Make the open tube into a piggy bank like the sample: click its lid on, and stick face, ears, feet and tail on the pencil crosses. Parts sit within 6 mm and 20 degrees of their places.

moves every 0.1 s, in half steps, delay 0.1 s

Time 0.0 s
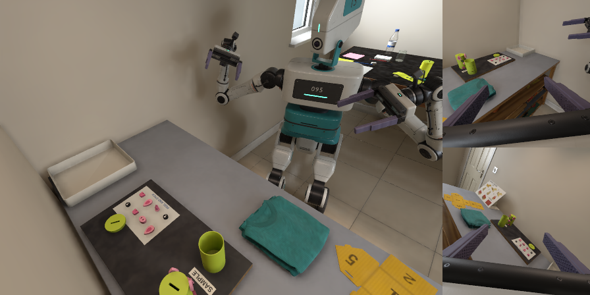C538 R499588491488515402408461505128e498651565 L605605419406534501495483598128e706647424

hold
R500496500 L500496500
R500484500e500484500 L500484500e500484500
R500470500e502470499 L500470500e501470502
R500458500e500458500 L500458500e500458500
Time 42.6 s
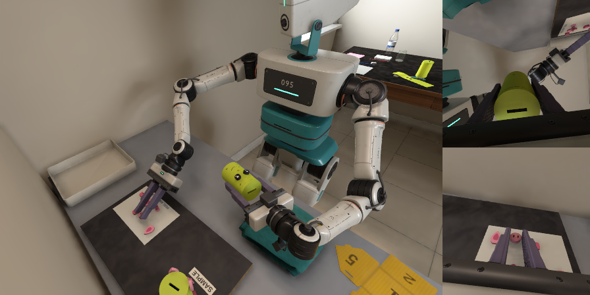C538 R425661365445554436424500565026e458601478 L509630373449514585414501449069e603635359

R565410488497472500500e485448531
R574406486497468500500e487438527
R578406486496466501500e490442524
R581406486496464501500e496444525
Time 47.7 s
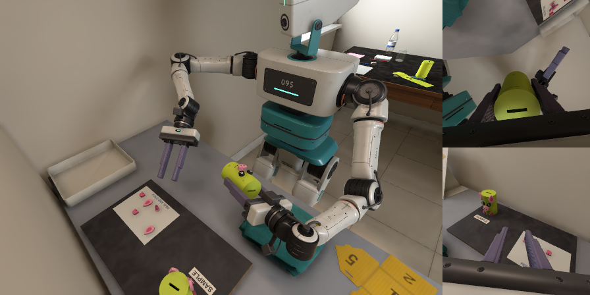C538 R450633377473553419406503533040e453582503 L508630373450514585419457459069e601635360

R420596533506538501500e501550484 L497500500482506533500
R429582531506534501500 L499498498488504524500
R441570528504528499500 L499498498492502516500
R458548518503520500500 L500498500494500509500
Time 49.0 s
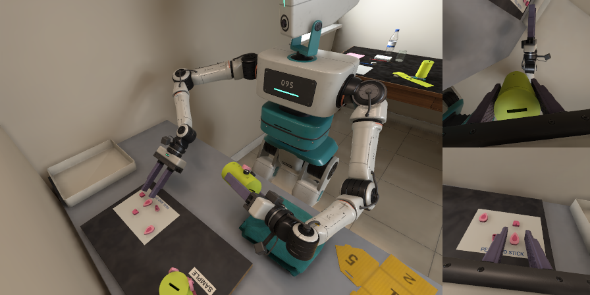C538 R426661387445557439426500567040e454597498 L508629373449514585435429472069e600637361

R490528490
R490530490500498500500
R494526492
R498518497502500499480e506522501
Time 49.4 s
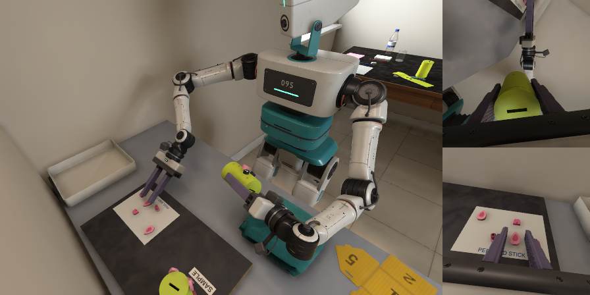C538 R424667385445557439426500567040e455600496 L508629373449514585435429472069e600637361

R500508500
hold
hold
hold
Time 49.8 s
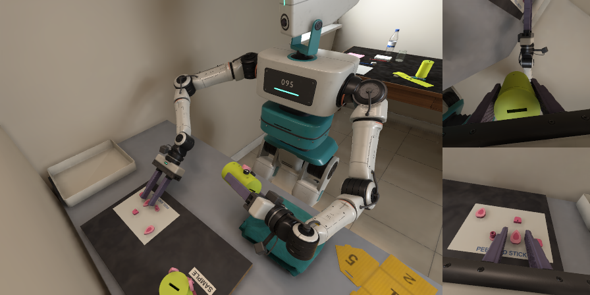C538 R423669385445557439426500567040e456603496 L508629373449514585435429472069e600637361

hold
R502496499
R502484499
R503468498500498500500
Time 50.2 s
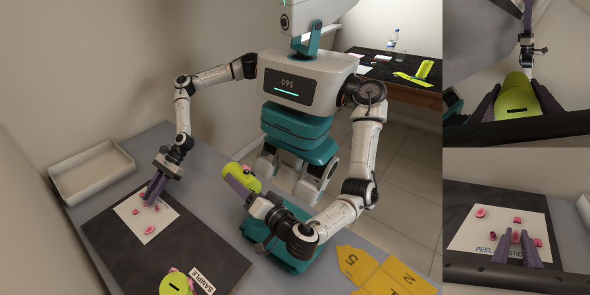C538 R423669385445558439426500567022e455603496 L508629373449514585435429472069e600637361

R511448495500496500500 L500500500
R525430487498490501500
R549416475497480500500e492454513
R569408465497472500500e493448507
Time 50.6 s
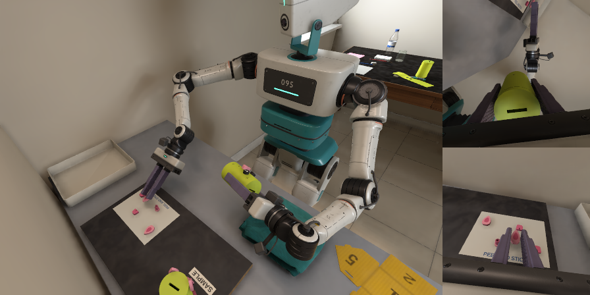C538 R426658383448557437423500564022e454599497 L508630373449513585435429472069e600637361

R580406460497466500500e496448501
R584406459497466500500e498452497
R584404459496466501500e500452493 Le500498500
R587404460496466501500e501448492
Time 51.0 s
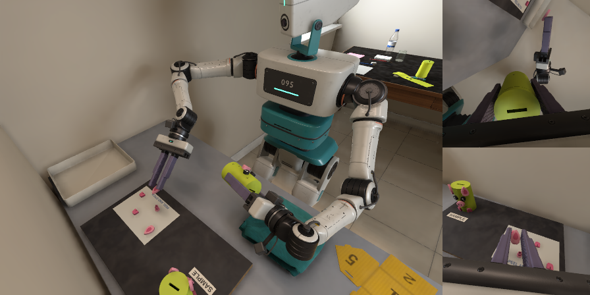C538 R443638375464555425410501544022e453587498 L508629373449513585435429472069e600637361

R589410463496464501500e503452488
R595414464494462499500e507450485
R604424470494458499500
R615436474496456501500
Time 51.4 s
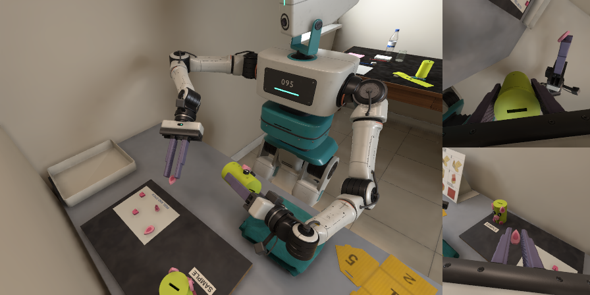C538 R463617366486552416402502518022e454576495 L508629373449514585435429472069e600637361

R626450480494452499500
R634464487494448499500
R633476493493448500500
R631484497493450500500
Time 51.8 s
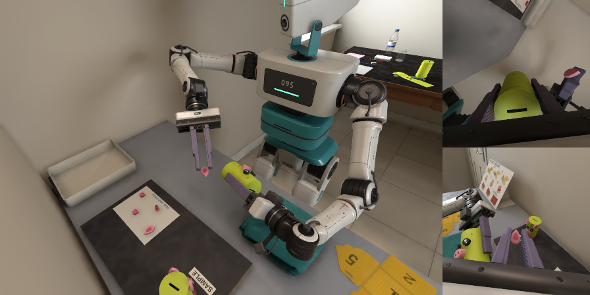C538 R490606361516549414402502482022e456571490 L508629373449514585435429472069e600637361

R615496499494456499500
R589502500497466500500
R552514500497480500500e504518475
R520522498498492501500
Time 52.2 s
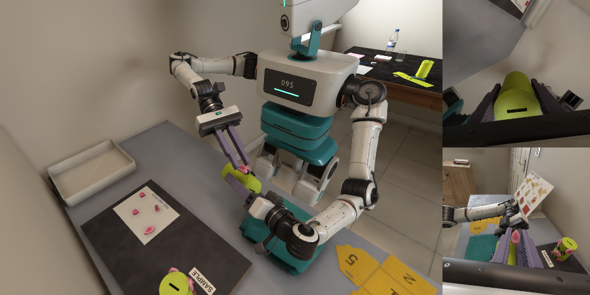C538 R515604360543546422412500452022e456576482 L508629373449514585435429472069e600637361

R506516498500496500500
hold
R500502500
hold
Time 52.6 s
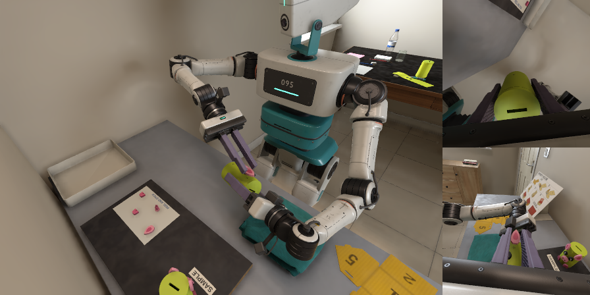C538 R517607360546546424415500448022e457578480 L508630373449514585435429472069e600637361

R498502501
R500512503498502501500
R501524502
R500528500498502501500
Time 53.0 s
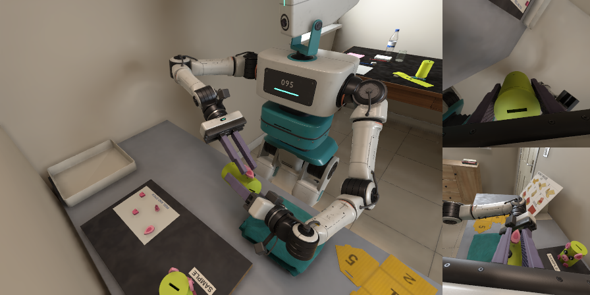C538 R517609360546545423414499449022e457578481 L508629373449514585435429472069e600637361

R500528500498502501500
R500524500500502503500
R502516499
R502512499
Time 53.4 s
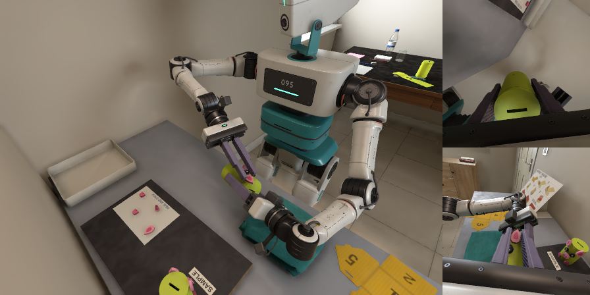C538 R517614360544545422414498450022e456579481 L508630373449514585435429472069e600637361

hold
hold
R500504500
R500502500503500500509
R500502500
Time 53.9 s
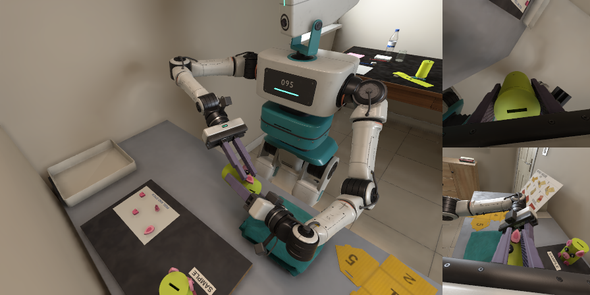C538 R518614360544545422414498450022e456579481 L508630373449513585435429472069e600637362

hold
R500504500500500500500
R498498501
R496486505
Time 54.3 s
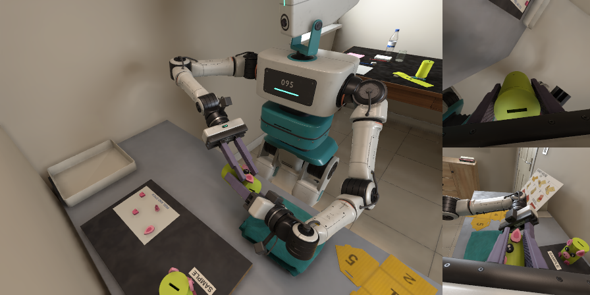C538 R518614360544545422414498450031e456579481 L508629373449513585435429472069e600637361

R490472510500502500500
R471462511502508499500
R446462504502518499500
R416484486503534500500
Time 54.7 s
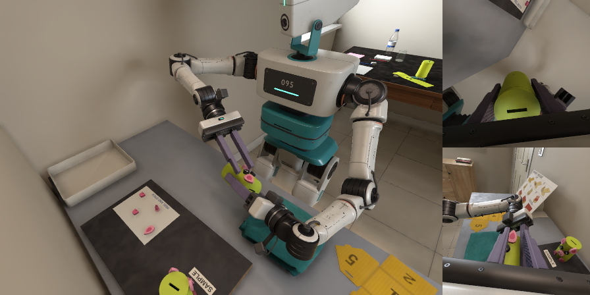C538 R513608362541545421411499454031e456577484 L508629373449514585435429472069e600637361

R392510469504546499500 L500500500500500497500
R381524465504552499500 L500500500503500493500
R378534467504554499509 L500500500508500487500
R380546473503554498500 L503502500514498478500
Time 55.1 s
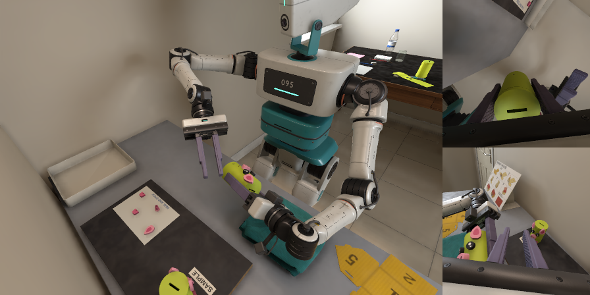C538 R489610356512548413401500487031e456572486 L508629373449514585433432471069e600637361

R381562482503554498500 L503502500519494469500
R391578492503550500500e500554480 L503502500526492457500
R401590502503546500500e502554479 L504502502533492447500
R409598511502544499500 L504502502537492439500
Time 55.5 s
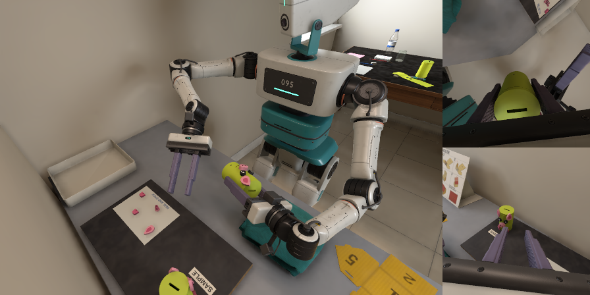C538 R464625353479550416403500525040e456582482 L508630373449514585419459458069e601636360

R416602514502540499500 L504500502543490432500
R421600513503538500500 L505500504543488430500
R424596515504536499500e516552474 L505500504543488430500e512496496
R436584514502532499500e517542476 L504498502539490435500
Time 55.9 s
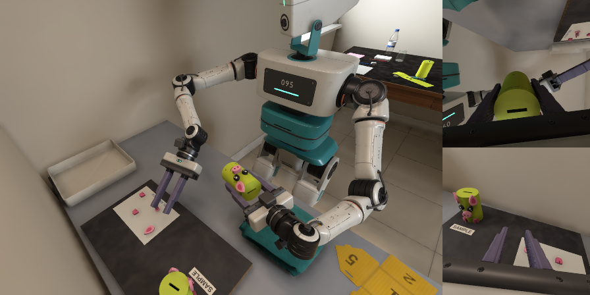C538 R446647356456552427415501552040e458596478 L509630374450514585417519448069e604635358

R447568511502526499500e516538478 L505498504534492444500
R464548508503518500500e513526483 L504498502527492456500
R477528506501512502500e508512487 L503498500521494465500
R490514503e504504492 L501498502517496476500
